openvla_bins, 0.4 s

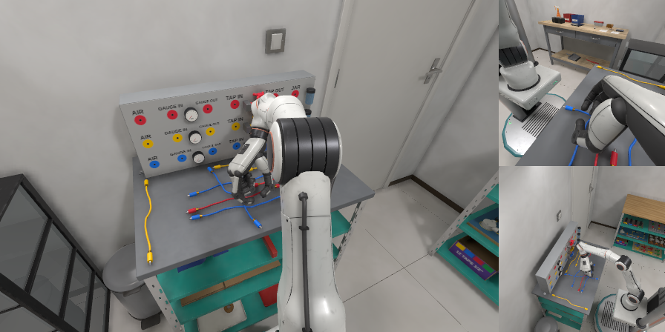R 27 108 731, 29 93 23, -85 36 -40, 11, tips 24 44 154, 25 90 157, 9 61 105, -14 57 94, -30 56 84. Base. Head -23 38. Camera 586, 0 -78 -62

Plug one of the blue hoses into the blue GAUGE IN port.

113 145 132 125 105 113 20 128 128 128 128 128 128 128 128 128 128 128 128 128 128 128 128 128 128 128 128
